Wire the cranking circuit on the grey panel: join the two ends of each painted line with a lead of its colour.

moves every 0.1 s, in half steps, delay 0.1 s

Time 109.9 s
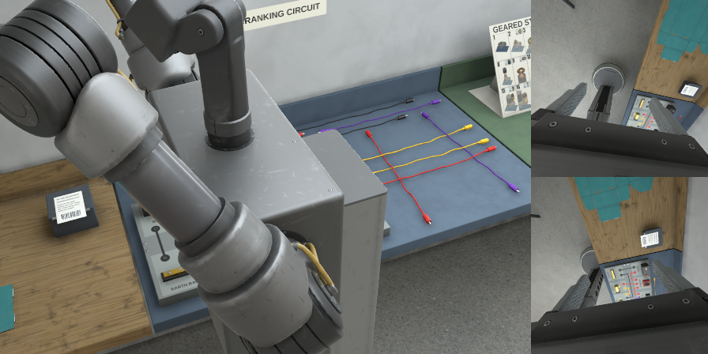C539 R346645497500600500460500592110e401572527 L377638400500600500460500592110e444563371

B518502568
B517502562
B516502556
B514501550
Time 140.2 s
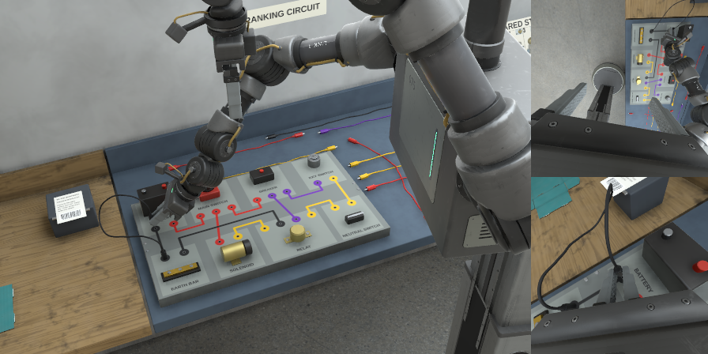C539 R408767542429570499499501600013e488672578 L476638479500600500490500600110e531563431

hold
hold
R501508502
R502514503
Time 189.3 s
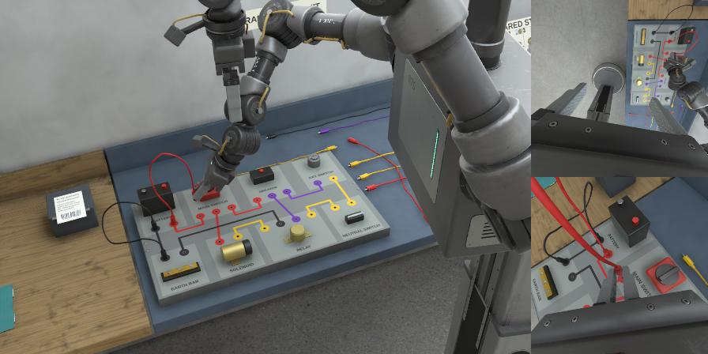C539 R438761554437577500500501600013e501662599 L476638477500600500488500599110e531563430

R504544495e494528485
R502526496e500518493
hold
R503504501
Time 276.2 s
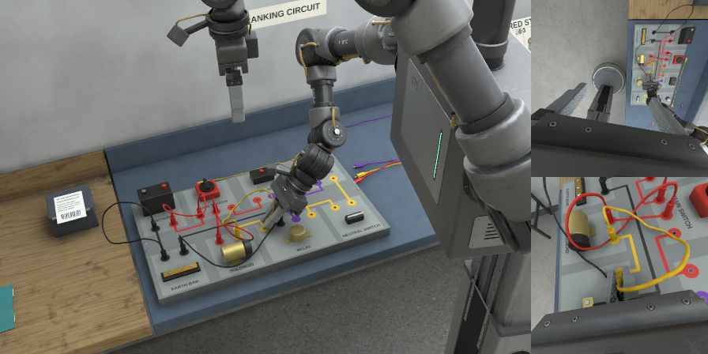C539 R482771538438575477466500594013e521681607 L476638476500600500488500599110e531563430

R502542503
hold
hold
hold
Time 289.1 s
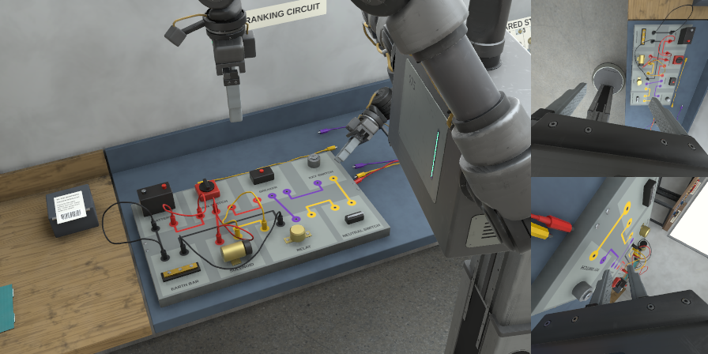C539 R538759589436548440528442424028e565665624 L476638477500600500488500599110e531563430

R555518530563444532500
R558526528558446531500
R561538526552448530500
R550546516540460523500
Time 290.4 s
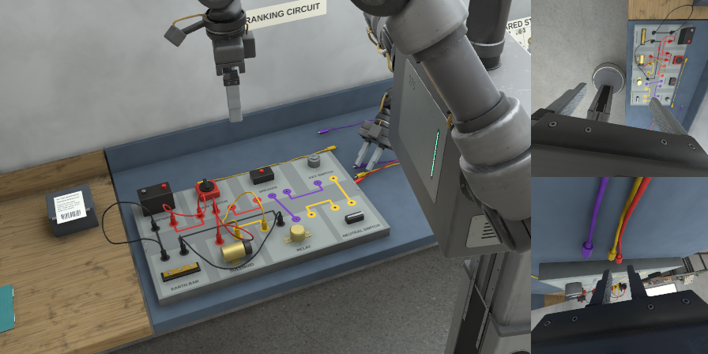C539 R554773595449564442575500434028e568670623 L475638477500600500488500599110e531563430

R487520485
R482528478
R482530478501500497500
R485530479
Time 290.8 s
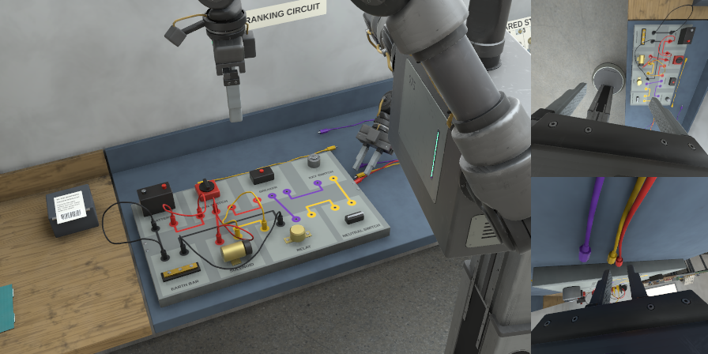C539 R552776593449564442575500434028e568672622 L476638477500600500488500599110e531563430

R489524484
R494514492
hold
R503506501502502499472
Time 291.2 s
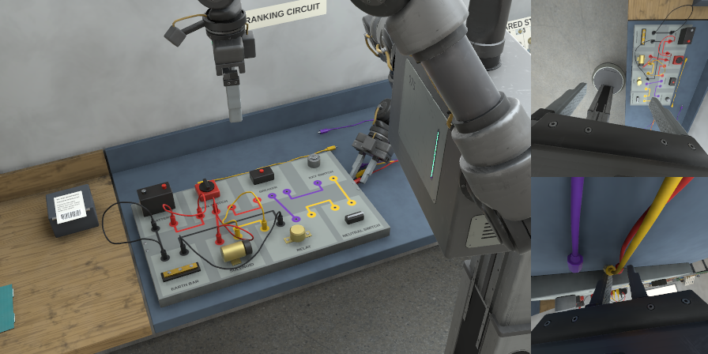C539 R549780590450564442575500434028e567675621 L475638477500600500488500599110e531563430

hold
hold
hold
R504504502
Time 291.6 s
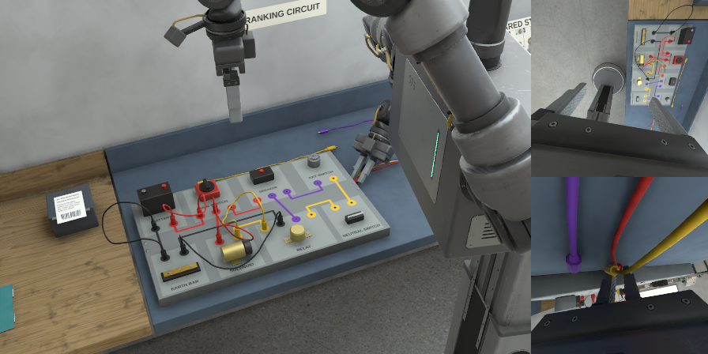C539 R549780590449564443575500434013e567675621 L475638477500600500488500599110e531563430

hold
hold
hold
hold
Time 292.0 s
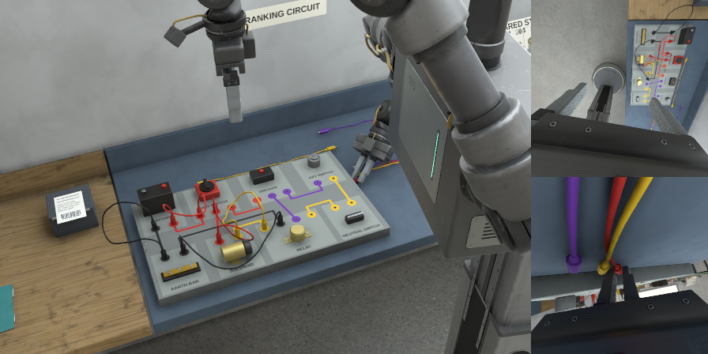C539 R549780590449564443575500434012e567675621 L475638477500600500488500599110e531563430

R500500500500500500500
hold
hold
hold
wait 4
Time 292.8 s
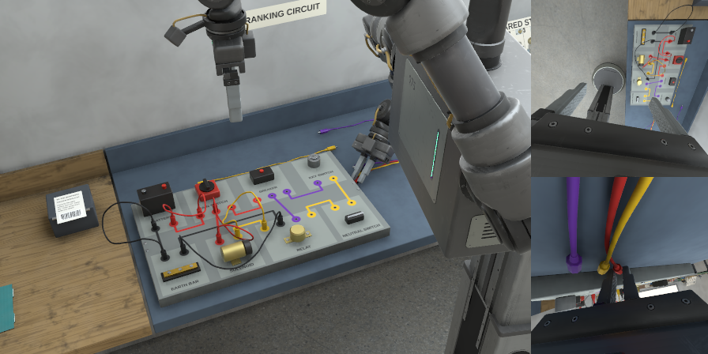C539 R549780590449564443575500434012e567675621 L476638477500600500488500599110e531563430

R500500500500500500520
hold
hold
hold
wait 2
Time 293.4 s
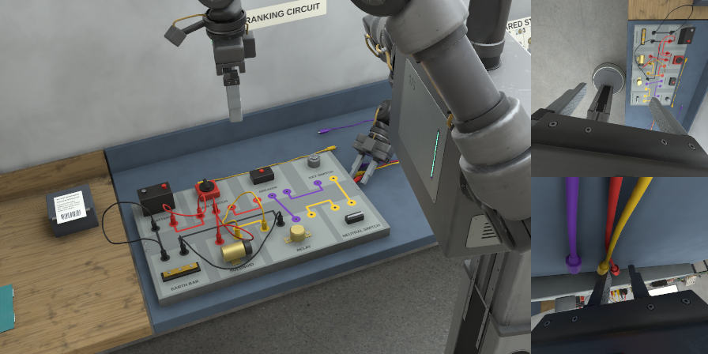C539 R549780590449564443575500434032e567675621 L476638477500600500488500599110e531563430

R498496501
R506486508
R514474517500500500500
R523464523
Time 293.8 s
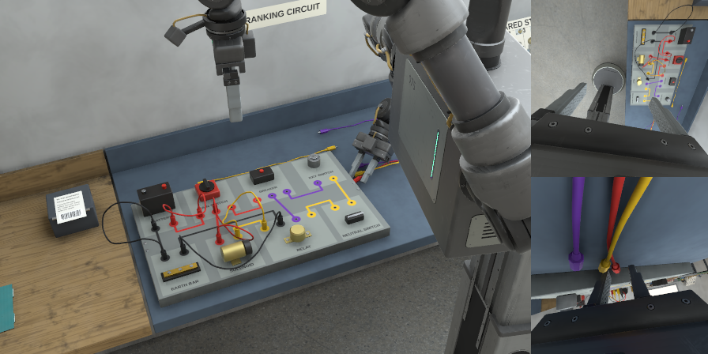C539 R550778591449564443575500434032e567673622 L475638477500600500488500599110e531563430

R520460522
R517466517
R511476512
R507486507
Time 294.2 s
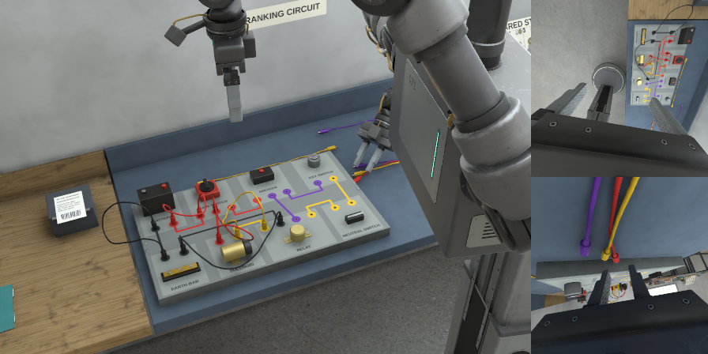C539 R553772595449564443575500434032e567669623 L476638477500600500488500599110e531563430

hold
hold
R500498500
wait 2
R499502498499500498496
R493514493500504500500
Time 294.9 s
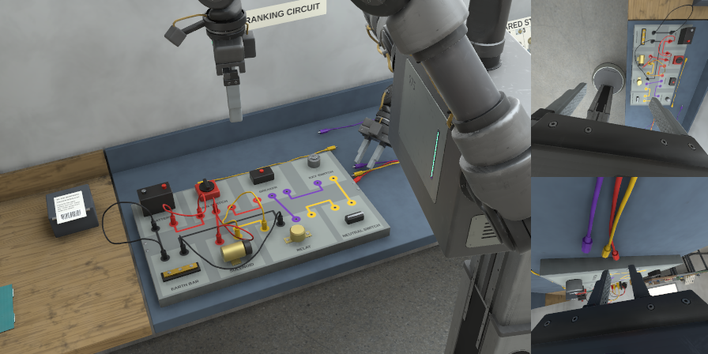C539 R554770596449564442575500434032e567668624 L476638477500600500488500599110e531563430

R485526489500508500500
R481536484502512499500
R481540484502512499500
R484536484500510500500
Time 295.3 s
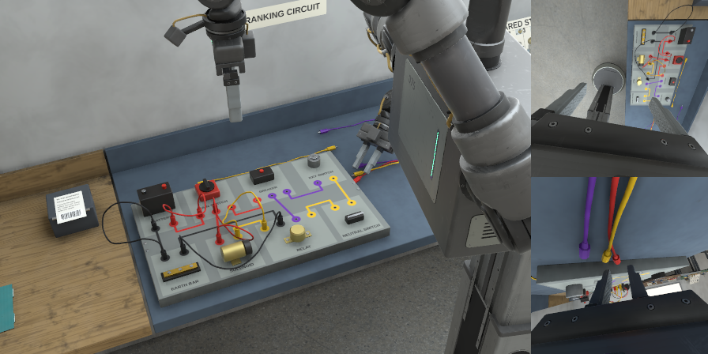C539 R551775594447564445572500431028e568671622 L475638477500600500488500599110e531563430

R486530487500506500500
R494520495
R498516501502502496472
R499512506
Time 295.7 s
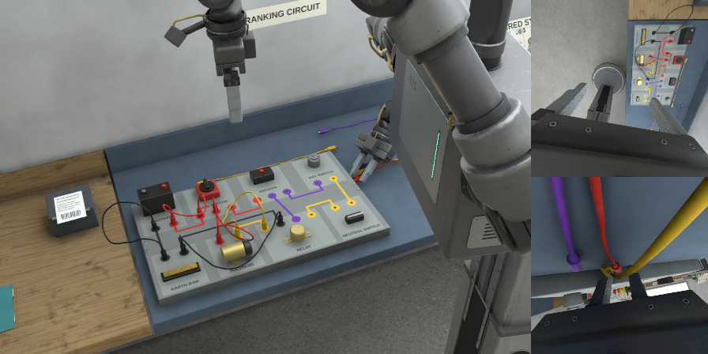C539 R549779591444564447569500428028e569676621 L476638476500600500488500599110e531563430

R499512506501500497500
hold
hold
hold
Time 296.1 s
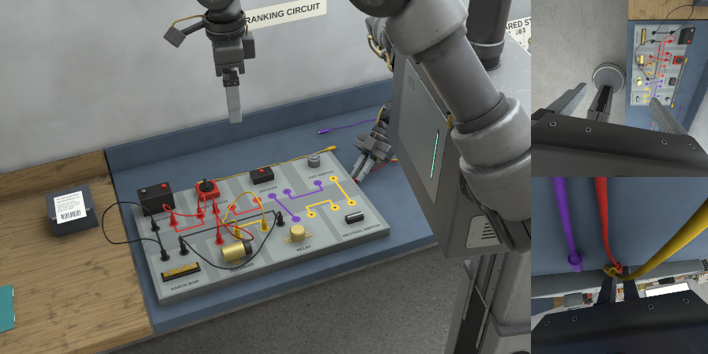C539 R548779591444563447569501427012e569676621 L475638477500600500488500599110e531563430

hold
hold
R499502503500500500500
hold
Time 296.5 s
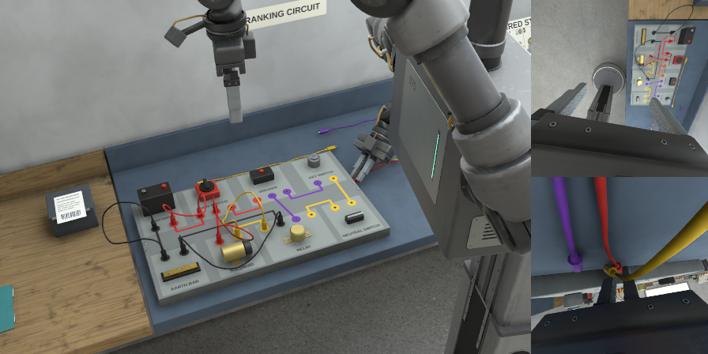C539 R548779591444563447569501427012e569676621 L476638476500600500488500599110e531563430

hold
hold
R500500500500500500500
hold
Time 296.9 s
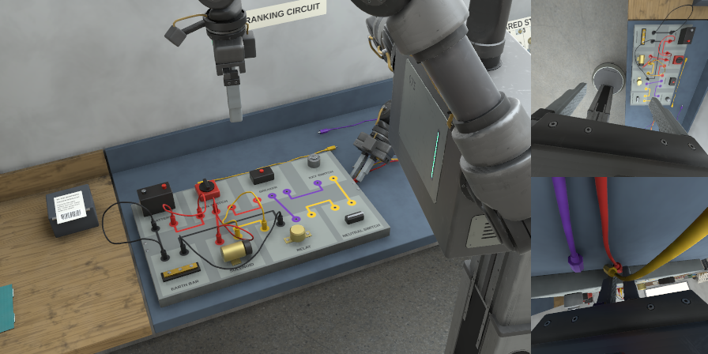C539 R548779591443563447569501427012e569676621 L476638477500600500488500599110e531563430

hold
hold
hold
hold
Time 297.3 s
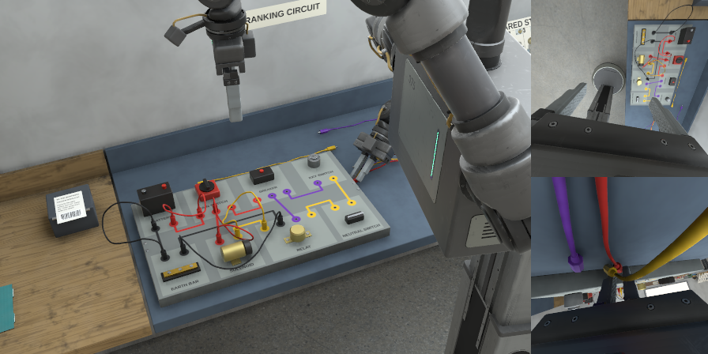C539 R548779591443563447569501427012e569676621 L476638477500600500488500599110e531563430

hold
hold
hold
R500500500500500500520
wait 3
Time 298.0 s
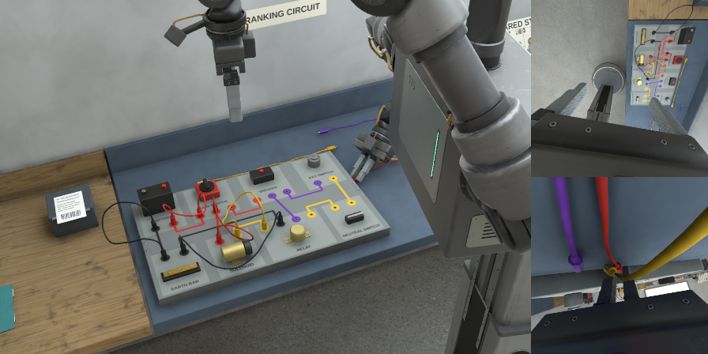C539 R548779591443563447569501427012e569676621 L476638477500600500488500599110e531563430

hold
hold
hold
hold
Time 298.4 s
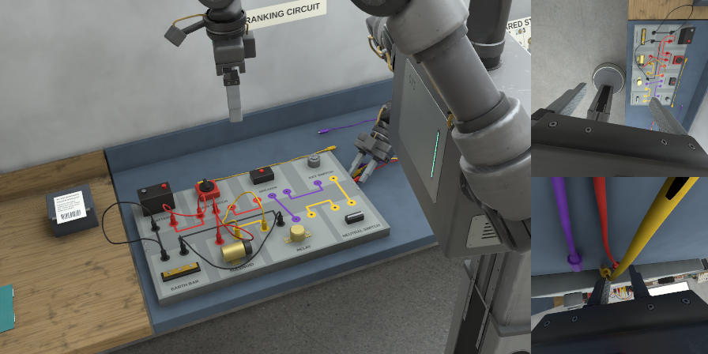C539 R548779591443563447569501427032e569676621 L476638477500600500488500599110e531563430

R505498504501500497500
R514490510502500496500
R523478518
R524464520501500497500
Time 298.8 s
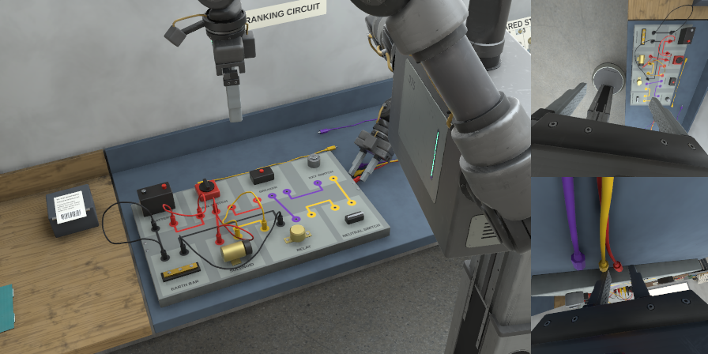C539 R549778592444564447569500427032e569675621 L475638477500600500488500599110e531563430

R523460518
R516466516
R510480508
R503490505
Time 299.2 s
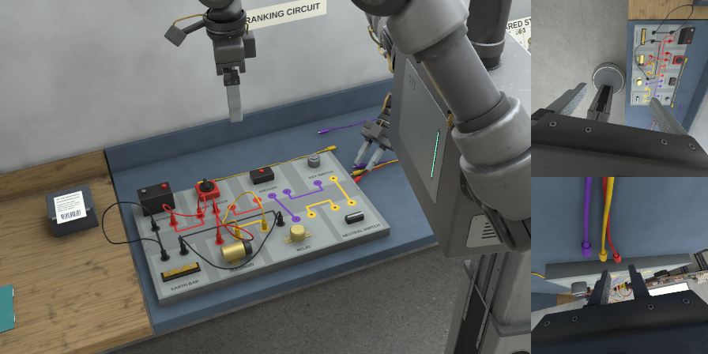C539 R553771596445565447569500427032e569669623 L476638477500600500488500599110e531563430

R503496501
hold
hold
hold
hold
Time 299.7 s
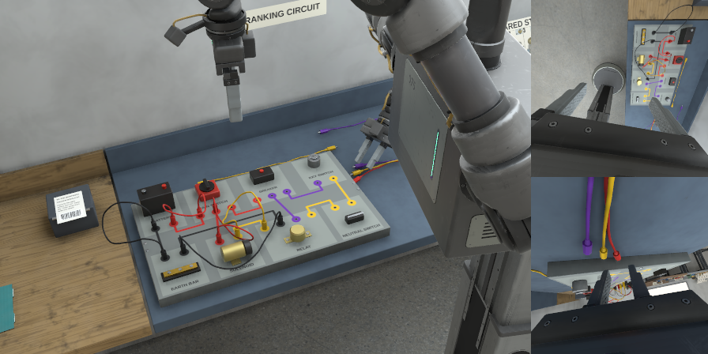C539 R554771596445565447569499427032e569669623 L476638477500600500488500599110e531563430

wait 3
R493514493500502500496
R485530486
R480540482501502502500
R480540482
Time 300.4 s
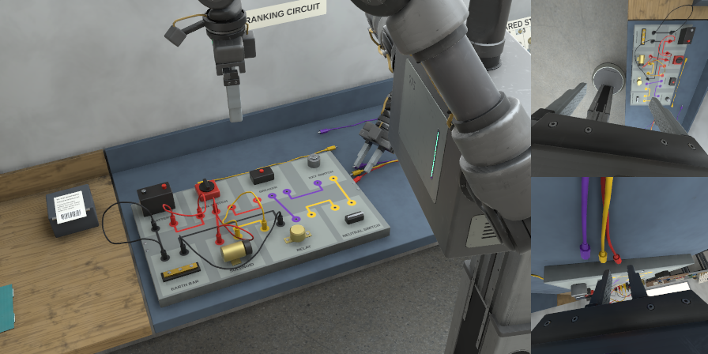C539 R552774595444565448568499427028e569671623 L476638477500600500488500599110e531563430

R483534485
R486526487
R494520495501502497472
R498516501501502497500
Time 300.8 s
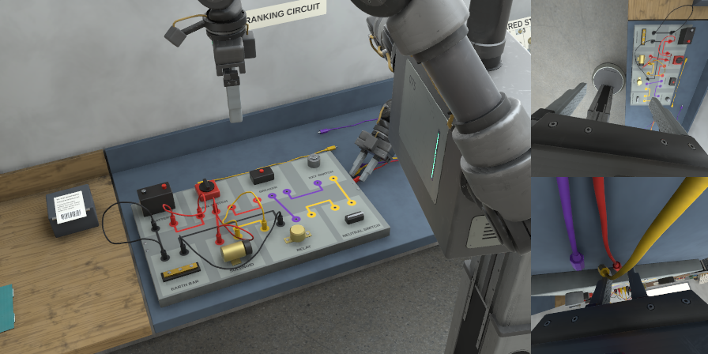C539 R549779591443564448568501427021e570675621 L476638476500600500488500599110e531563430

hold
hold
hold
hold
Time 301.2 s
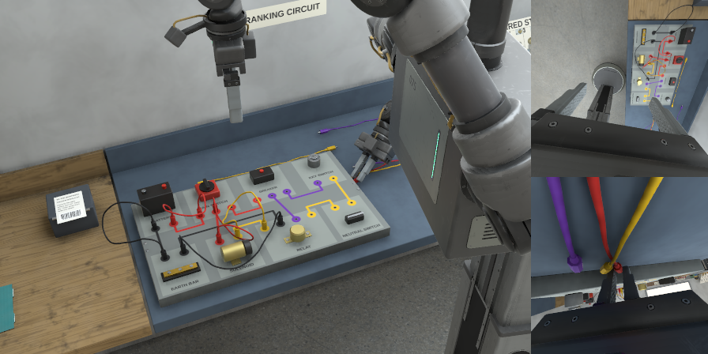C539 R548779591443563448568501427013e570676621 L476638476500600500488500599110e531563430

hold
hold
R499502503500500500500
hold
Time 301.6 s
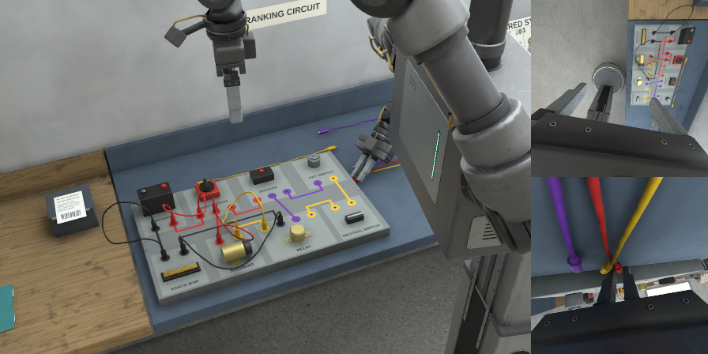C539 R548779591443563448568501427013e570676621 L476638476500600500488500599110e531563430

hold
hold
R500500500500500500500
hold
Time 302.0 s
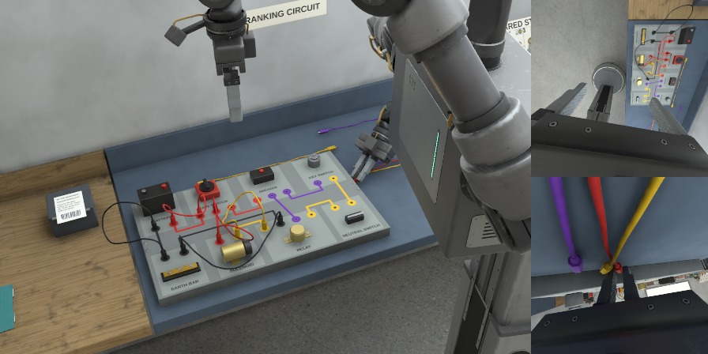C539 R548779591443563447568501427013e570676621 L476638477500600500488500599110e531563430

hold
hold
hold
hold
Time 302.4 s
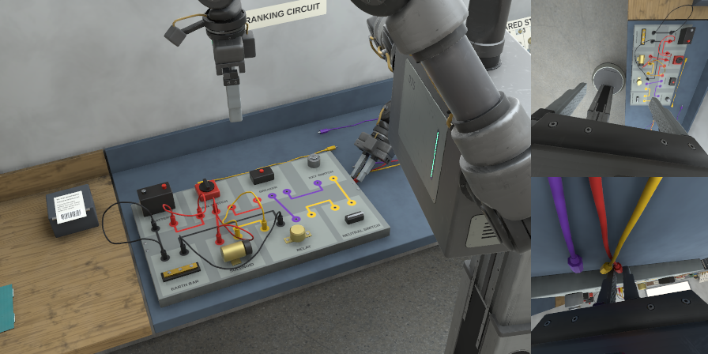C539 R548779591443563447568501427013e570676621 L475638477500600500488500599110e531563430

hold
hold
R500500500500500500519
hold
hold
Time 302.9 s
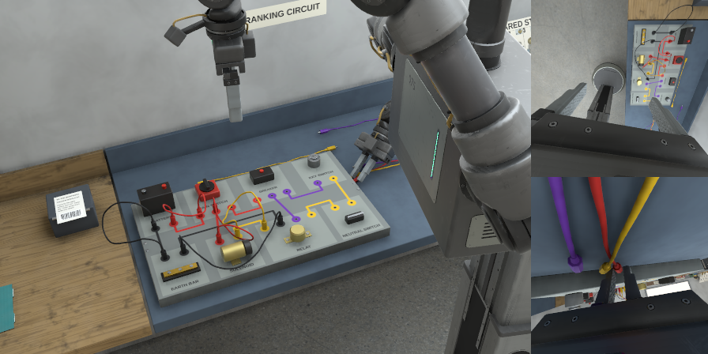C539 R548779591443563447568500427030e570676621 L476638477500600500488500599110e531563430

hold
hold
R506494505502500496500
R515486514
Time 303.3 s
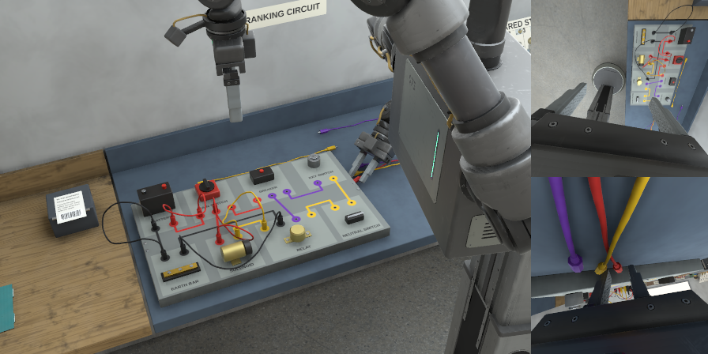C539 R548779591443563447568501427031e570676621 L476638477500600500488500599110e531563430

R522472521
R524462520
R519462516
R514470513
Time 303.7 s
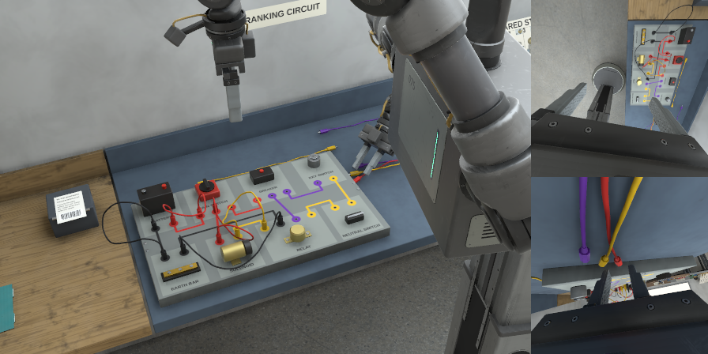C539 R552774595444564448568500427032e570672622 L475638477500600500488500599110e531563430

R509484506
R504492502
hold
R500498500
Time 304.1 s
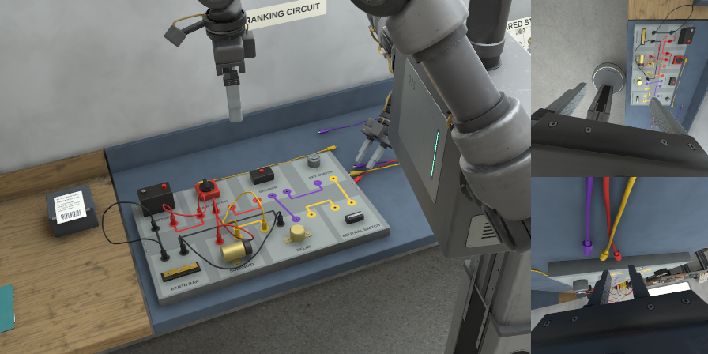C539 R554771596444564448568500427032e570669623 L475638477500600500488500599110e531563430

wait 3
R493514493500502500496
R485530486
R479540480500502500500
R479540480500502500500
